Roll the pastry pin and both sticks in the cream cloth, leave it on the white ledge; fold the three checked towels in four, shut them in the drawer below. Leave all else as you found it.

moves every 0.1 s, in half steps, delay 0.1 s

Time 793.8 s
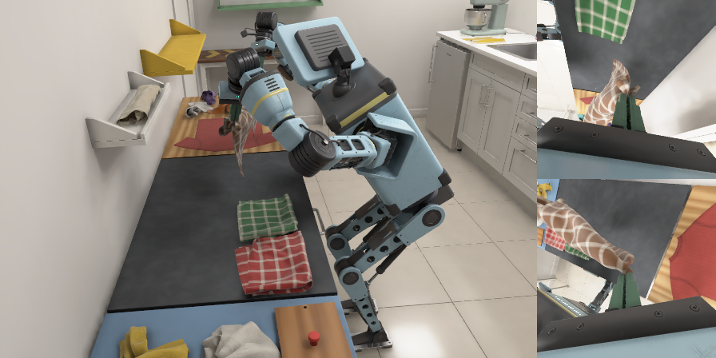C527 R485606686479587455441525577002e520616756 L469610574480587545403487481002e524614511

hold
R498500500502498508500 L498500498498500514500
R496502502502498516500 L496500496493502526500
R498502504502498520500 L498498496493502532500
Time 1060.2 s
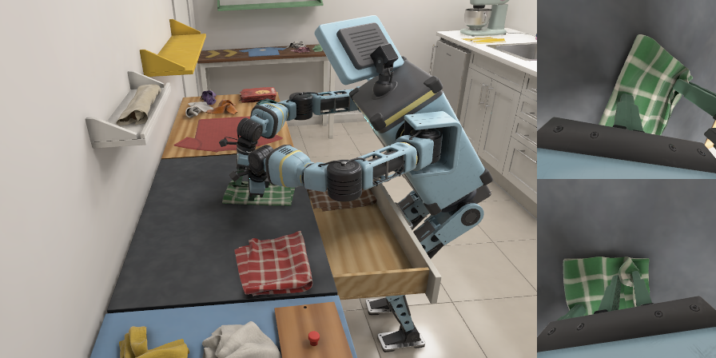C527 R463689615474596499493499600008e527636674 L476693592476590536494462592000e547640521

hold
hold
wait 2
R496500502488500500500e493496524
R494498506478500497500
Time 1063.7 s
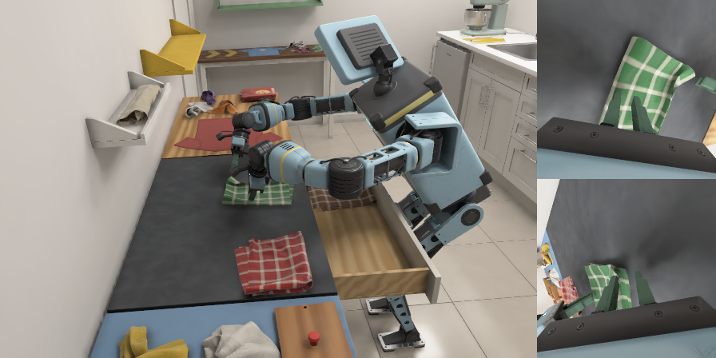C527 R458685633479577439494561579028e529650714 L477687589477592532493465594019e548637520

R517456528532502503500 L487462472486500502500
R519454526534502503506e494438500 L485464470484498502511
R517460522534500503500 L485468474484498502500
R516470518532500501500 L487474478486500502500
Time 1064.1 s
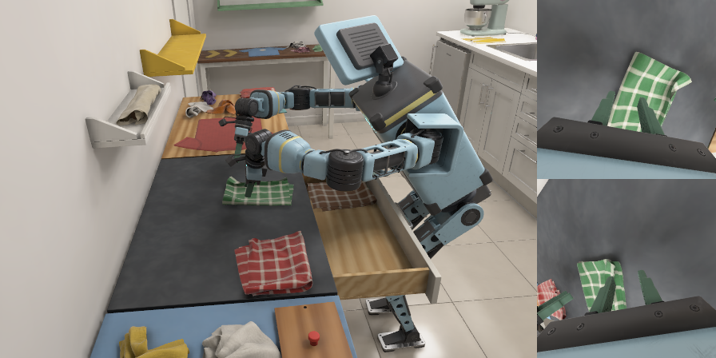C527 R462676638477589460493539592040e528638714 L473679583475594522493476597040e547631521

R510484510520500500500 L492486488492500500500
L498496496
hold
hold
R524500489506502500503 L496500506496502500503
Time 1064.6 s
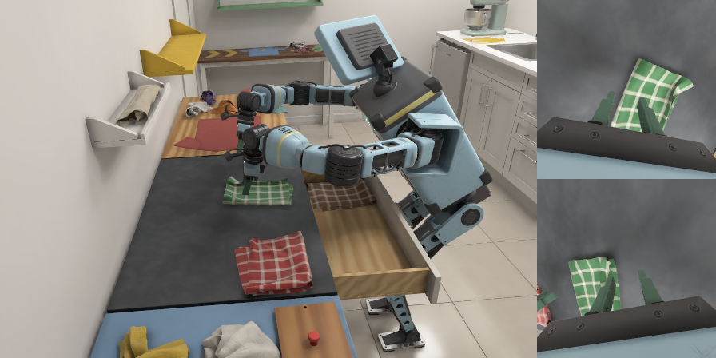C527 R463674639476592468493531595040e527635713 L473677581475595518493480598040e547629522

R551500477512506500506 L490500512492506500507
R569498466514506500500 L486502516490506500500
R577498456514506502503e496476480 L484502516490506498503
R579498446514506502500 L482500518490506498500
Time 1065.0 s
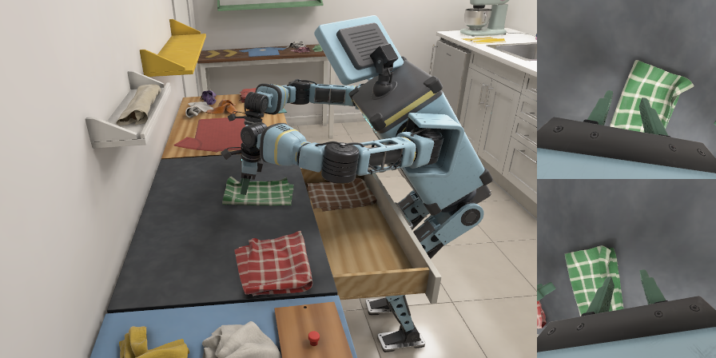C527 R475674633475594477497523597049e527631711 L470677584476596513496485599050e543628528

R575500444514506500500 L484500518490506500500
R561502442512506500500 L486502516492506500500
R550504437510504500504 L488502512494504500504
R544510429508504498500e496492424 L490508510494504500500
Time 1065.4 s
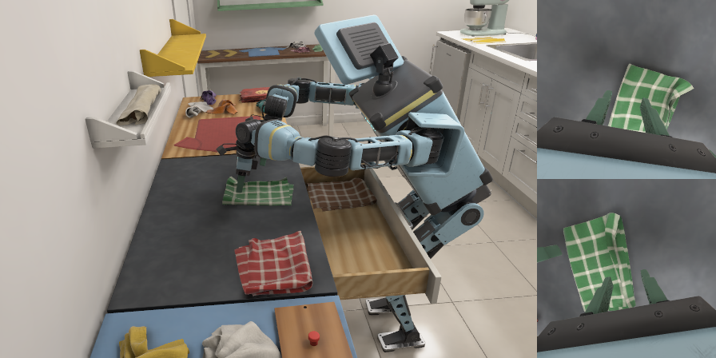C527 R490674621474596487501513599053e525628699 L467677588477597508501492600054e540627535

R540516423508504498500e500494416 L490512510494504500500
R538522419508504500500e504502408 L490514510496504498500
R534524419508504502503e510506408 L492512510496504500500
R530526423506504500500e514508410 L494518508494504500500
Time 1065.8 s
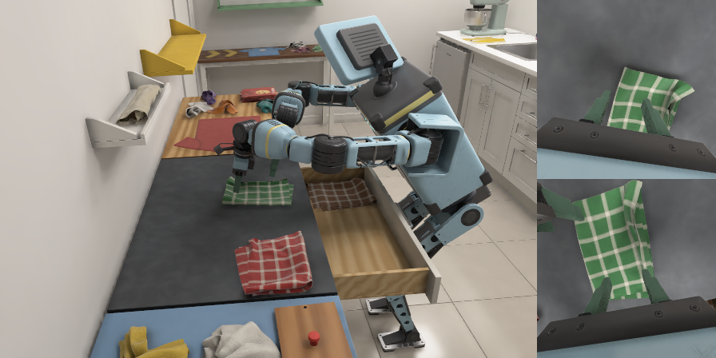C527 R499678604474597495504506600056e526628679 L465680590479598505504496600054e538629540

R526524431506504500500e518508418 L492514508494504500504
R519520446508504500500e520508428 L496512504496504500500
R513512460506502500500e517506446 L496508502496504500500
R507508478e511500474
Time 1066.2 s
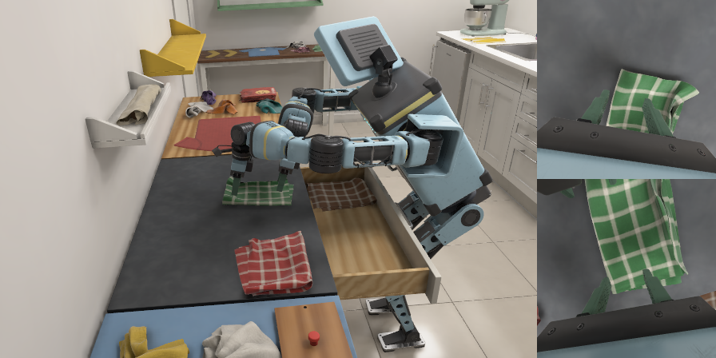C527 R504683590475597501507501600056e530630663 L463683591479598502507499600058e537630543

R502504494500500500500e504498494
Re500500498
hold
hold
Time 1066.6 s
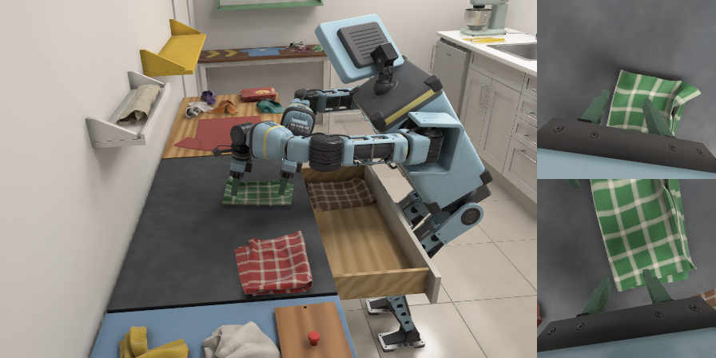C527 R505684588475597502508500600056e531630662 L463684591479598501508500600058e537630544

hold
hold
hold
R500510498 L502510500
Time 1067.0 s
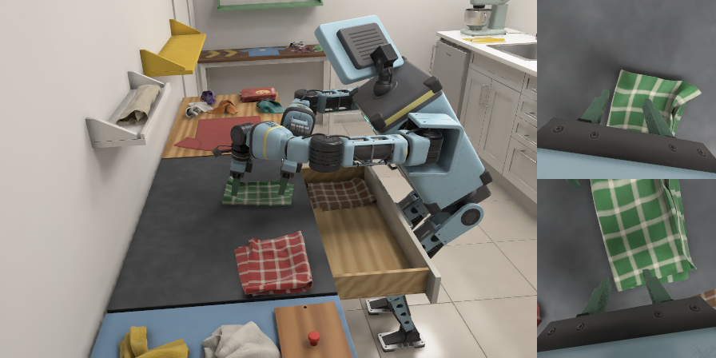C527 R505684588475597502507500600056e531630662 L463683591479598501508500600058e537629544

R500520494 L504522500
R502528490e502526488 L504530498
R502532490e502536488 L504532498
R502528492500502502500e502534488 L504528500500500498500
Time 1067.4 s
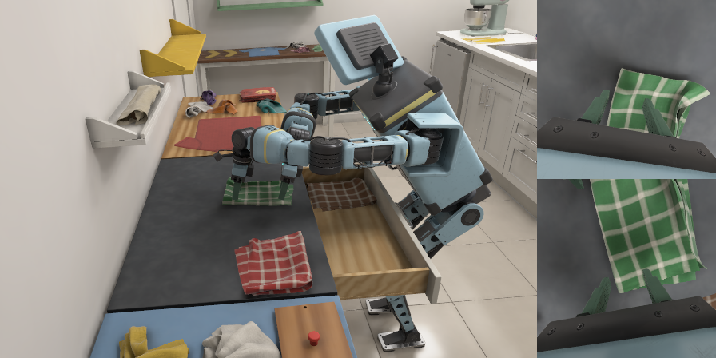C527 R505689586475597502508500600056e531635661 L464689591479598501508500600058e537632542

R502520492e504526492 L502520500
R502510496 L502512500
hold
R500502500
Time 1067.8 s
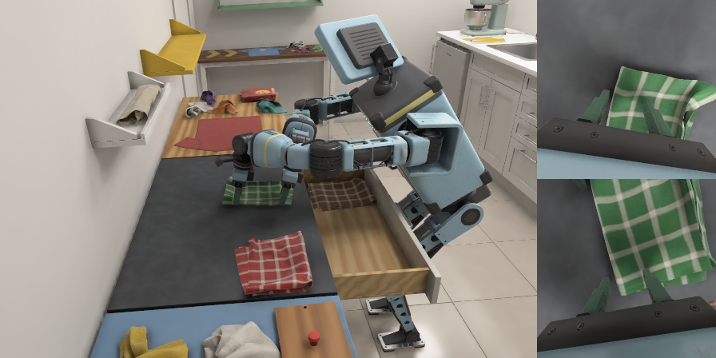C527 R505692585474597502508500600056e532639660 L464692591480598501508500600058e537634543

hold
hold
R498502500 L498502500
R498506500 L498506500
R498508500 L498508500
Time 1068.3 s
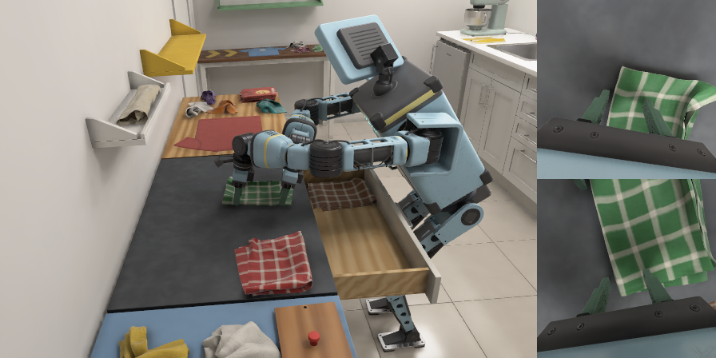C527 R505693585474597502508500600056e532639660 L464693591480598501508500600058e537634543

R498508500 L498508500
R498506500 L498508500
R498506500 L500508500
R498508500 L500508500
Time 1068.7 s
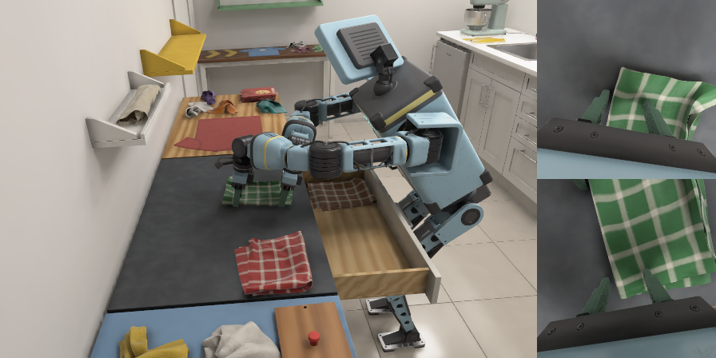C527 R504694585474597502508500600056e532640659 L464694591480598502508500600058e537635543

R498508500 L498510500
hold
hold
R498508500500500500497 L500510500498500500495
hold
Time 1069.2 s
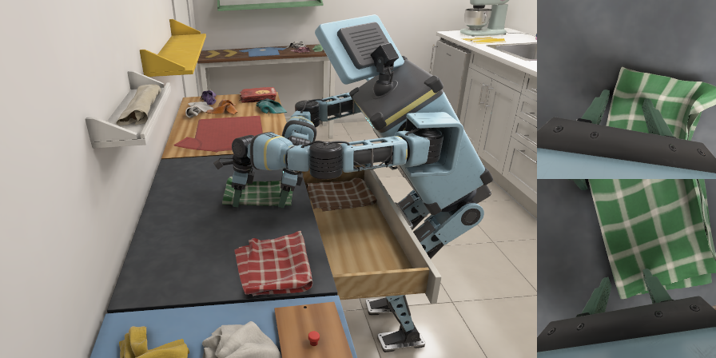C527 R505694585474596502509500600056e532640659 L464694591479598502508500600058e537635543

hold
R498508500
R498508500498498500495 L498512498498500500495
hold
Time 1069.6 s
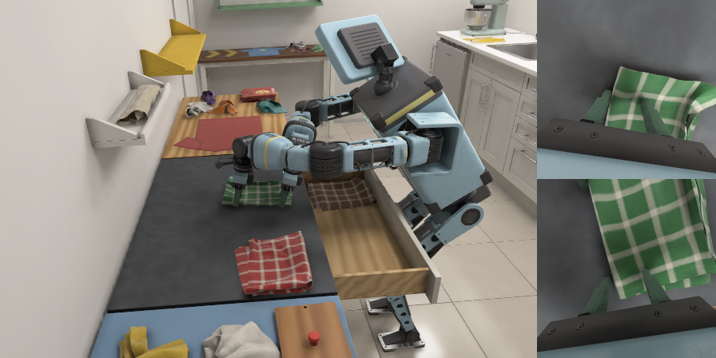C527 R504694585474596503508499600049e532640659 L464694592479598502508500600048e537635543

R498510498498500498495 L500512496498500498495
hold
R498508498500500500495 L498512496498500500495
hold
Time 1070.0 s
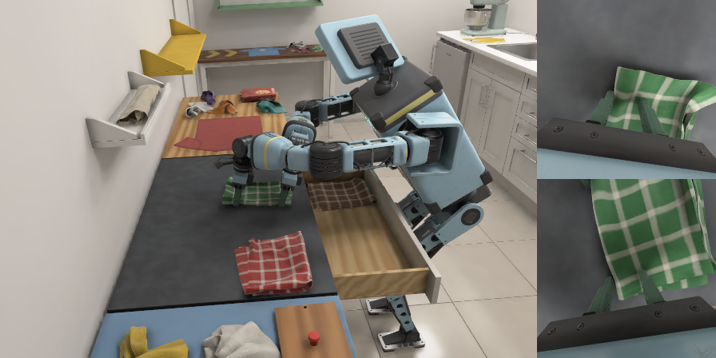C527 R504694586474597503508499600039e532640659 L464694592479598502508499600039e537635543

R498510498498500500495 L500512494498500498495
hold
R498510500498500500494 L498512496498500500495
hold
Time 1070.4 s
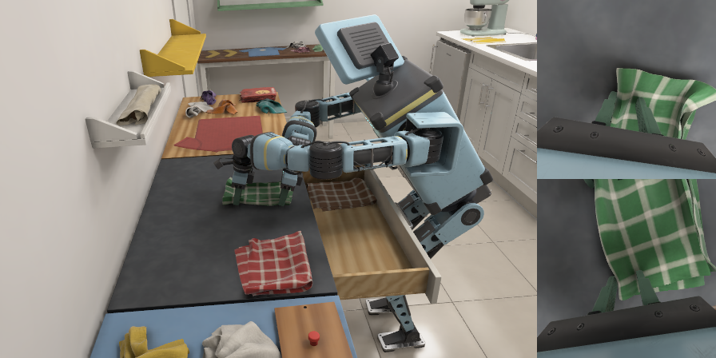C527 R504694585474596503508499600029e532640659 L464694592479598503508499600029e537635543

R498510498498500498495 L500512496498500498495
hold
R500510498500500500495 L498512496498500500495
R500510498500500500500
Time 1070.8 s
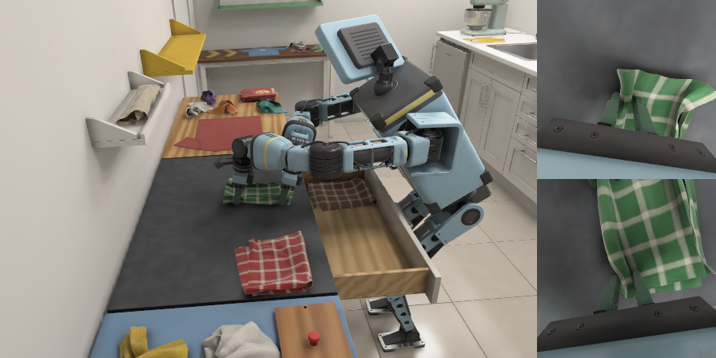C527 R504694586474596503508499600020e532640659 L464694592479598503508499600020e537635543

R500510498498500498495 L500512496498500500494
R500510498498500498500
R500510498500500500494 L500512498498500498494
hold
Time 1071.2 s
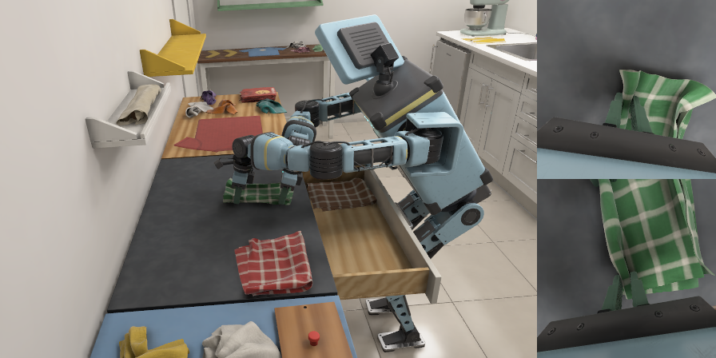C527 R504694585474596503508500600012e532640659 L464694591479598502508500600012e537635543

R498510498498500498495 L500512498498500498495
hold
R500510500500500500495 L500512500500500500494
R500510500500500500495 L500512500500500500494
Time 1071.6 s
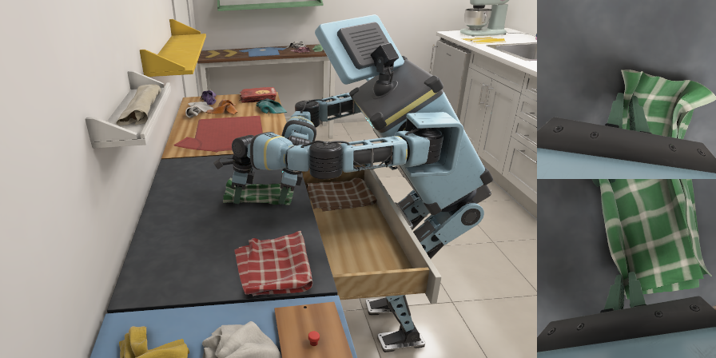C527 R504694585474596502508500600004e532640659 L464694591479598501508500600006e537635543

hold
hold
hold
R500510502500500498490
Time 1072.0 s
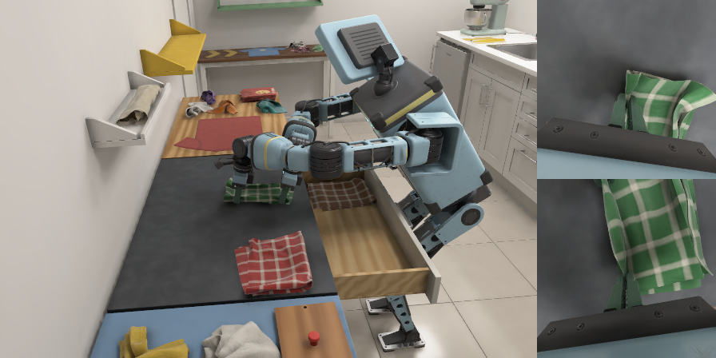C527 R504694585473596502509500600004e532640659 L464694591479598502508500600006e537635543

hold
R500512502
hold
hold
R500510502
hold
hold
hold
R500512502
hold
hold
R500510502
hold
hold
hold
R500512502
hold
hold
R500510502
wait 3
R500512502
hold
hold
R500510502
hold
hold
R500512502
hold
hold
R500510502
hold
hold
R500512502
hold
hold
R500510502
hold
hold
R500512502
hold
hold
R500510502
hold
hold
R500512502
hold
hold
R500498506 L500498508500502498500
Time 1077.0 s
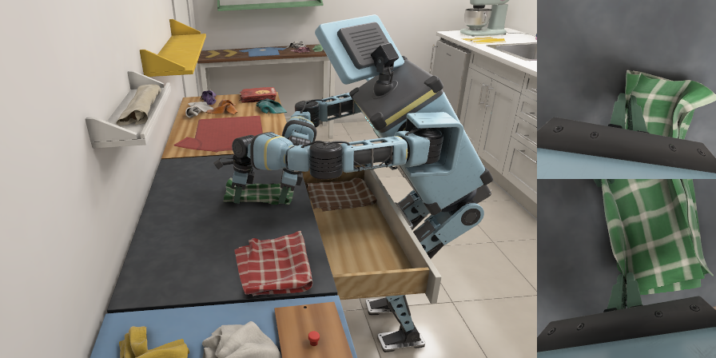C527 R504694585473596502509501600004e532640659 L464694591479598502508500600006e537635543

R502482514502504496500 L500482516500504496500
R502464520500506496500 L499464522500506496500
R504452520500506496500 L501450522500506498500
R504450520 L502448520500506498500
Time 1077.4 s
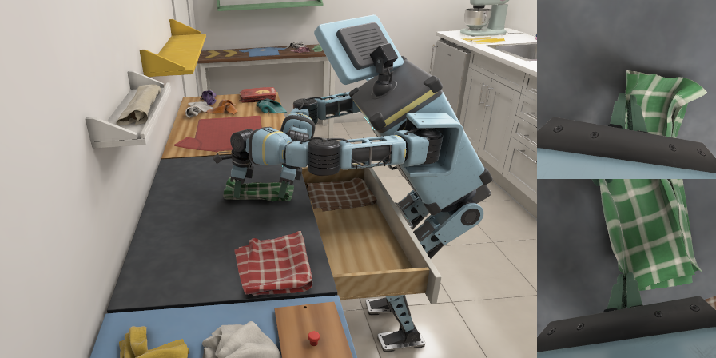C527 R504687589476597503512500599004e531637663 L464687595482598502512500599006e536632546

R504450520500504498500 L502450516
R505450522500500498500 L504450514500498498500
R505450520500494498500 L504450510500494496500
R505448522500492498500e494470520 L506448508500492496500
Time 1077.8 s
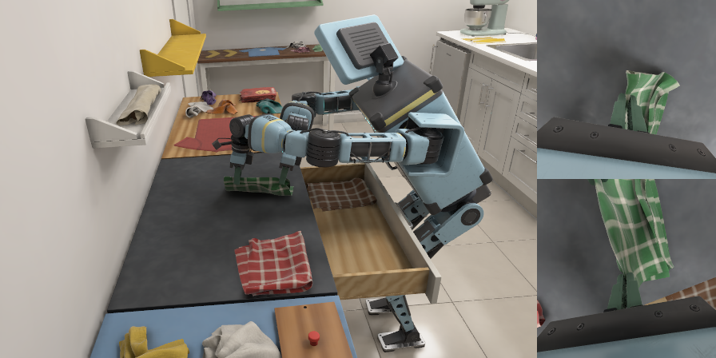C527 R505676594476597503511500599004e529632667 L465676598484599502511500599006e536626550

R507446522500492496500e495466524 L506446506500492498500
R509446522500490498500 L506446506500492498500
R509448520500490498500e498462520 L506446506498490498500
R507456520502492498500 L506456506498490496500
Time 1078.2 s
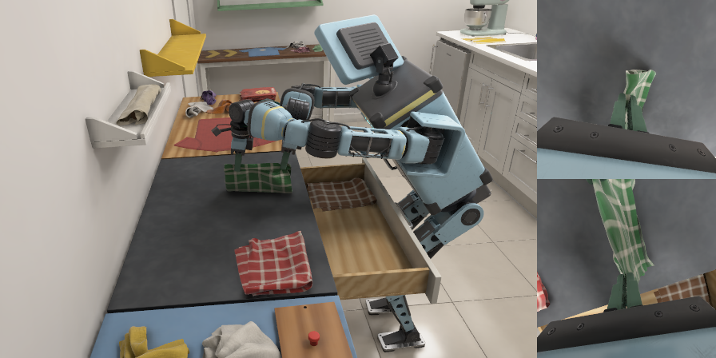C527 R507664598477597501504500600004e528624673 L467664600485599501504500600006e536620553

R506458516500492498500e502466516 L504458504500490498500
R506466512500490498500e502472514 L502466502500490498500
R506478510500490498500e500486512 L502476500500492498500
R504490506e500492504 L502492500
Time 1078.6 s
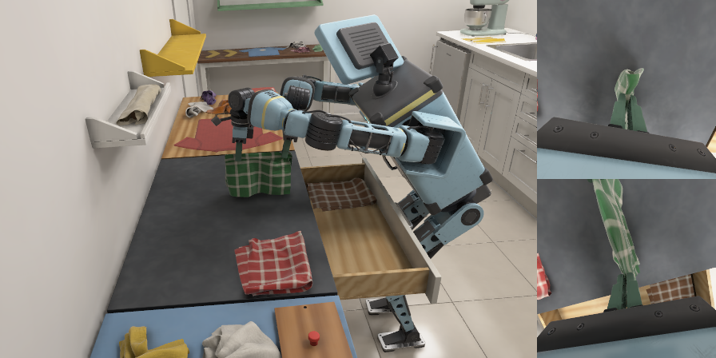C527 R508657602478597500497499600004e529619676 L468656600487599500497500600006e537616556

R502498500500498498500 L500498500500498500500
L498502498
hold
hold
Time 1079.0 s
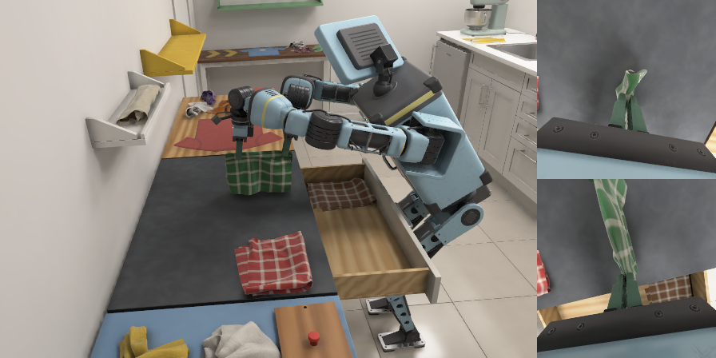C527 R508656602478598500496499600004e529618676 L468656600488599500496500600006e537616556

hold
hold
hold
hold
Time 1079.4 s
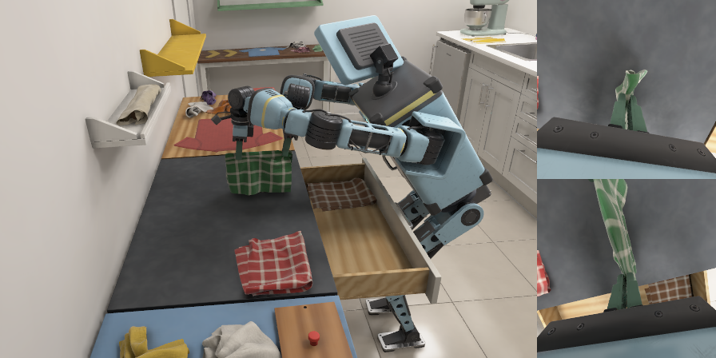C527 R508656602478598500496499600004e529618676 L468656600488599500496500600006e537616556

hold
hold
hold
hold
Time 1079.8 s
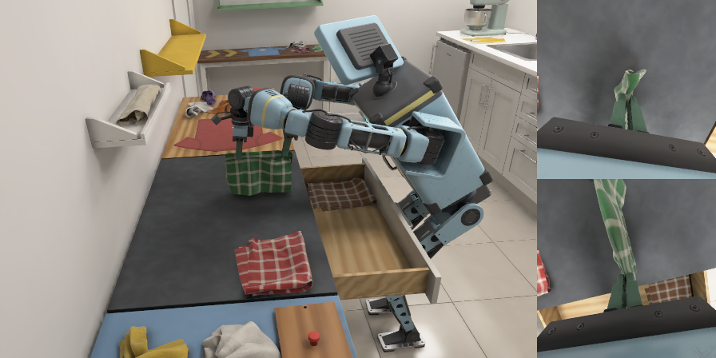C527 R508656602478598500496499600004e529618676 L468656600488599500496500600006e537616556

hold
hold
hold
hold
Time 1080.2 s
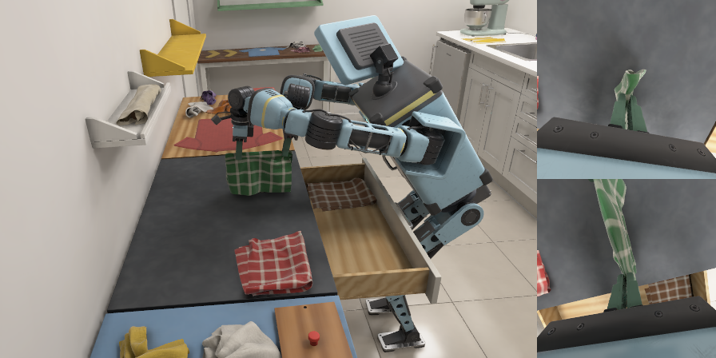C527 R508656602478598500496499600004e529618676 L468656600488599500496500600006e537616556

hold
hold
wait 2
R510490496500498494500 L506492494500498504500
R516480492500498490500e506486494 L514482488500496506500
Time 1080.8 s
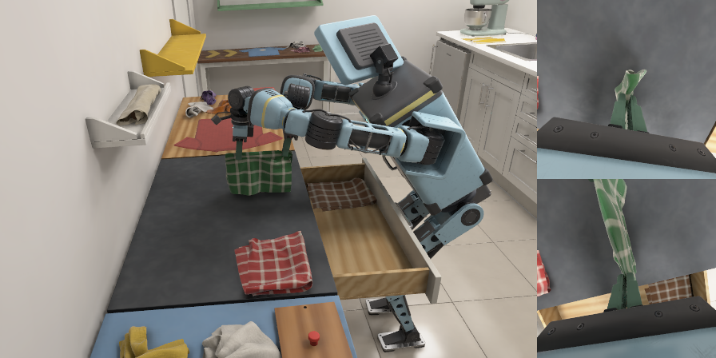C527 R509656602479598500496499600004e529618676 L468656600487599499496500600006e537616555

R520476491500498490500e508476490 L518476486500496506500
R518480490500496490500e508480494 L516480488500496506500
R510488496e506484496 L508488492
Re502494500 L502498496500500502490
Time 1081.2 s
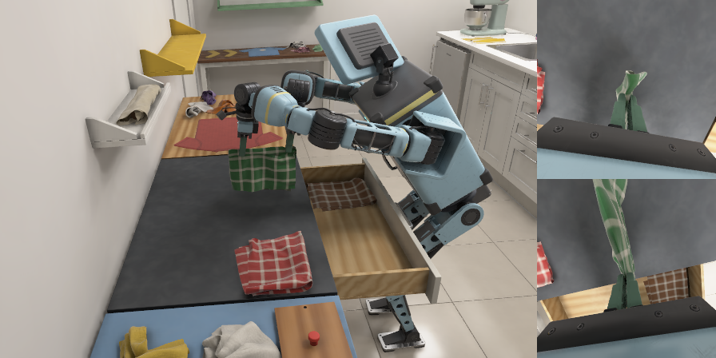C527 R512651600486599499493500600004e530613674 L472651598483599499493500600006e539613549

R500500500500500498500
hold
hold
hold
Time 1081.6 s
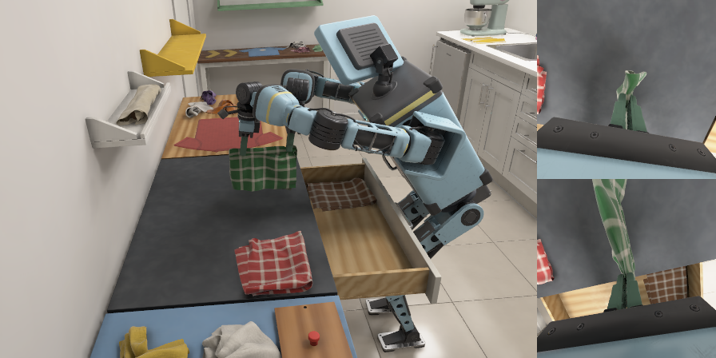C527 R512651600487599499493500600004e530614674 L472651598482598499494500600005e539613548

hold
hold
hold
hold
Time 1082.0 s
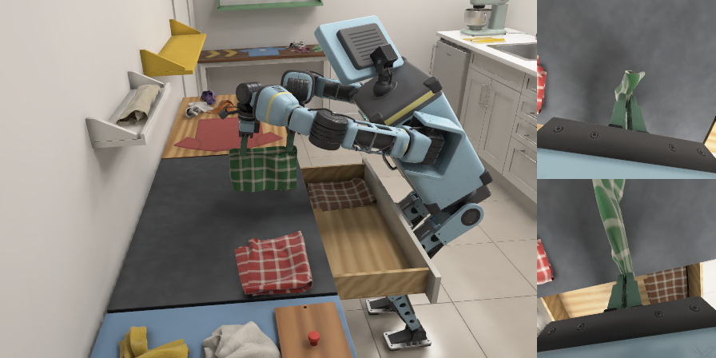C527 R512651600486599499493500600004e530614674 L472651598482598499494500600005e539613548

B495503500
B485508500
B473513501
B462518501
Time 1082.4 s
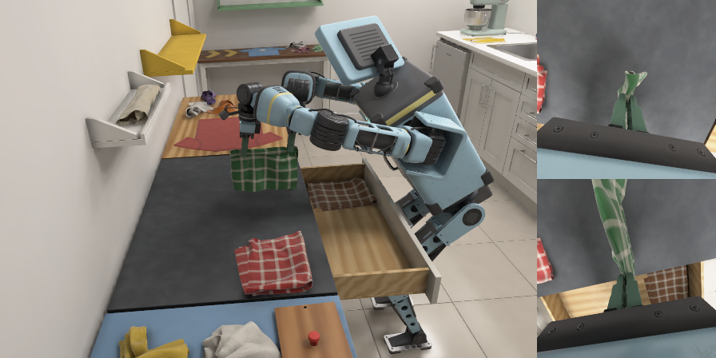C527 R516652598487599499493500600004e537614671 L475652596483599499494500600005e545613545

B454522501
B449525501
B446527501
B445527501
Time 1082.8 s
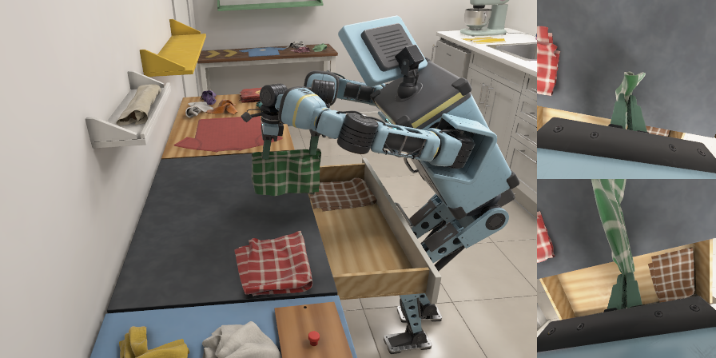C527 R538651589487599499493500600004e559614662 L498651586483598499493500600005e568613536

B446526501
B451524501
B458521501
B466517501
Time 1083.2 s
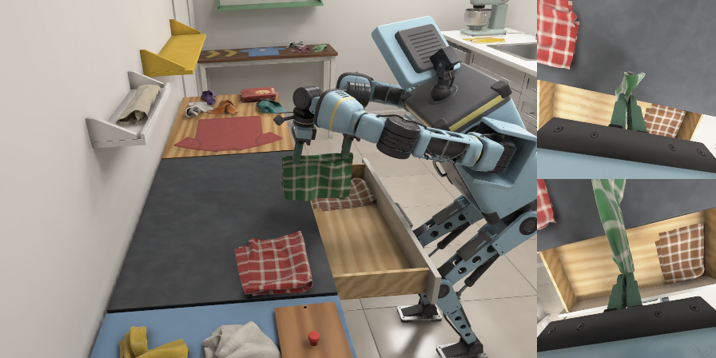C527 R563651579486599499493500600004e582613652 L522651576482598499493500600005e591613526

B476511501
B488506501
hold
hold
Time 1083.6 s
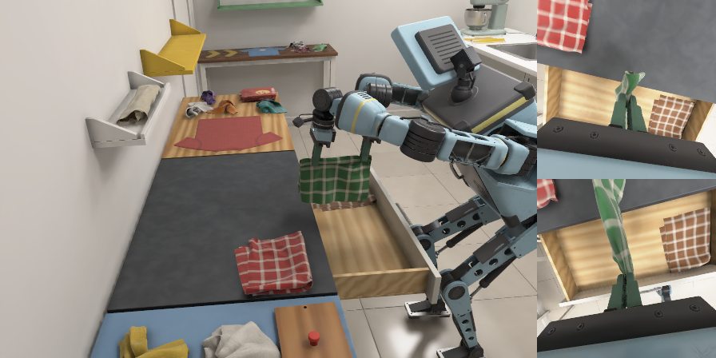C527 R572651574486599499492500600004e589613649 L532651572482598499493500600005e599613523

hold
hold
hold
hold
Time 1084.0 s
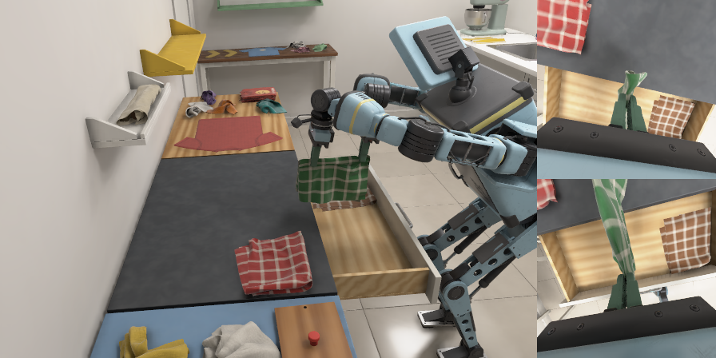C527 R571651575486599499492500600004e589614649 L531651572482598499493500600005e598613523

hold
R500500500 L500500500
hold
hold
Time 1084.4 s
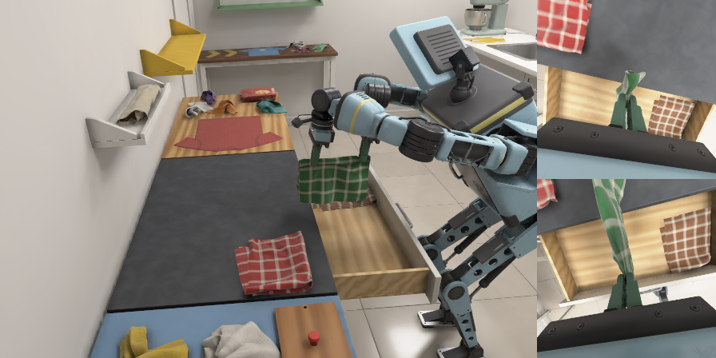C527 R571651575487599499492500600004e589614649 L531651572482598499493500600005e598613523

hold
hold
hold
hold
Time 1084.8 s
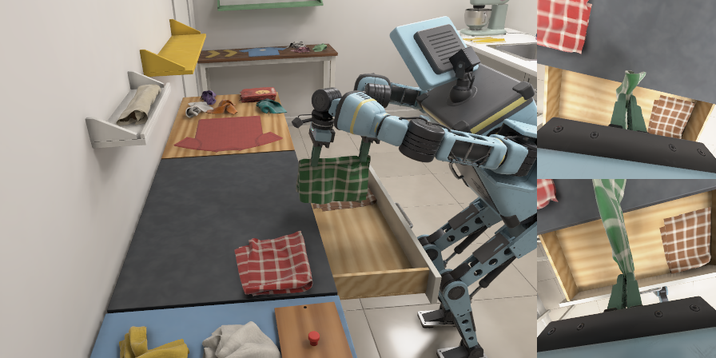C527 R571651575487599499492500600004e589614649 L531651572482598499493500600005e598613523

R516508496 L516508496
R534516491500500498500 L534516491500500502500
R548524485500500496500 L548522483
R552528481500500496500 L554528481500500502500
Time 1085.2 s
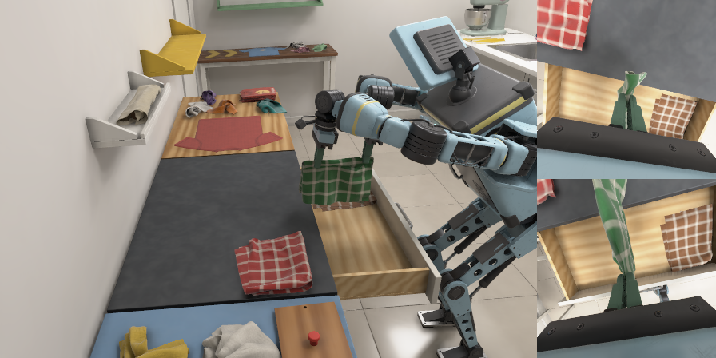C527 R576653573487599499493500600004e588615648 L536654571481598498493500600005e601614515

R551534479500500496500 L552534481
R545536479500500496500 L546536481500500502500
R532538481500500496500 L534538481
R518538482498500496500 L520538481
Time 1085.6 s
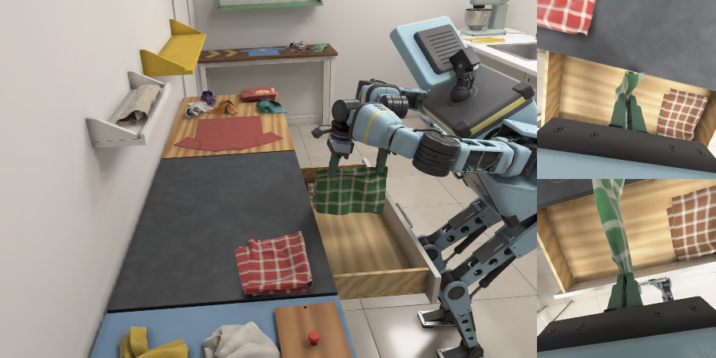C527 R587661569490599500493500600004e589619644 L546661566479598498493500600005e604618504

R506542480e500518490 L509540478498500500500
R500544480496500498500 L505542478
R501546478496500498500 L502546480498502502500
R500546480496500498500 L502546482496502502500
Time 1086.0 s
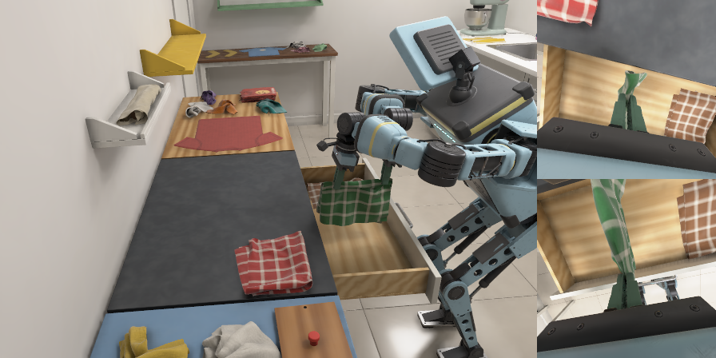C527 R589670564491600498493501600004e589624641 L548670561480598497492502600005e606623500

R498544486496500498500 L502544484
R498540492494500498500 L500538490496500502500e500508496
R498536498494500498500 L500534498494502502500
R498530504492498498500 L500530506494502500500
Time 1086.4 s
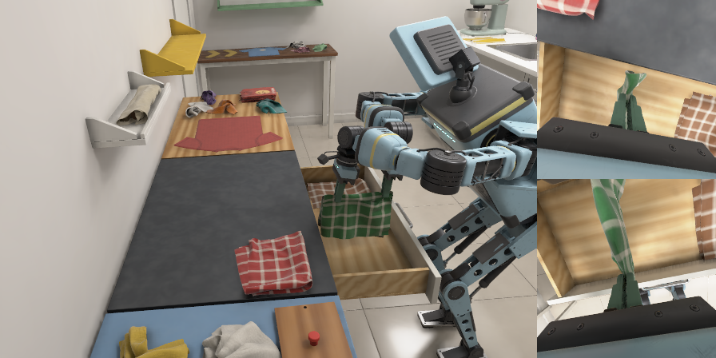C527 R589680561491599495493505600004e588629641 L548680558480598493492505600005e606625500

R496528510492498498500 L500528510494502500500
R496528514492500498500 L500526512492500502500
R496526514492500498500 L500524514492500502500
R498524516492500496500 L500522516492502500500
